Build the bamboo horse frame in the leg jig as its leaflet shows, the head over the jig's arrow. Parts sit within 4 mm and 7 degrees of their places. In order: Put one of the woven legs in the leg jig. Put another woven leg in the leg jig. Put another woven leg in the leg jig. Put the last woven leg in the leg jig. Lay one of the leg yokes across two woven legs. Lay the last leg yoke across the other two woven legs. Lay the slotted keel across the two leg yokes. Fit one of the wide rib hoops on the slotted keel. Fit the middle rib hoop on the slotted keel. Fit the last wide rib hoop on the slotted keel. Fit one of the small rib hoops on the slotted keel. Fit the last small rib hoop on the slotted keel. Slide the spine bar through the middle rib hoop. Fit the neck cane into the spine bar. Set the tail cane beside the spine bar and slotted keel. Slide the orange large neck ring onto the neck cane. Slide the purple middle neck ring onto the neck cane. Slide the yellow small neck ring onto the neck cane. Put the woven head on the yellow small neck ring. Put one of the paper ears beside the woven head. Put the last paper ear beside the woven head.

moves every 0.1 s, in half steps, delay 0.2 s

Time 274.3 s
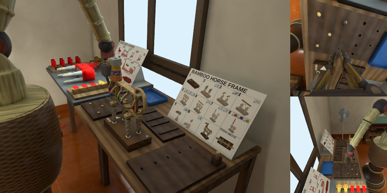C526 R459624523512599490567499574012e416469476

R496378496
R495380492
R497380490
R499384486498492500500
R500392484498482500500
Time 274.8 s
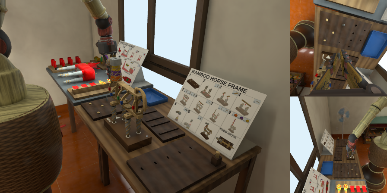C526 R457594522512599490567499574012e407453462

R502408482498470502500
R502428482496462502500
R504440481496460500500
R506444481498460500500
R508444477498460500500
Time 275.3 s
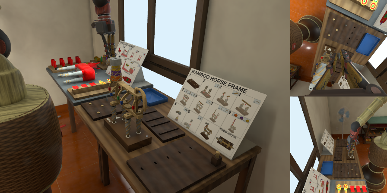C526 R457572518514599492549500587012e400444450

R507446471498458500500
R509450467498458500500
R512454463498460500500
R516460460498460500500
R517468454498460500500
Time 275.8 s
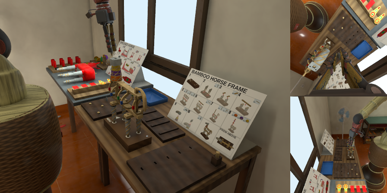C526 R459559512516599496515502599012e395439439

R519478450498460500500
R521482448498460500500
R520486446498458500500
R520488446498458500500
R520490446498460500500
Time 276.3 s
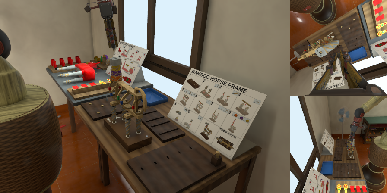C526 R464553501517599501480503598012e391436430

R521490448498462500500
R521492448498468500500
R522496445498476498500
R517504454498486498500
R509512471
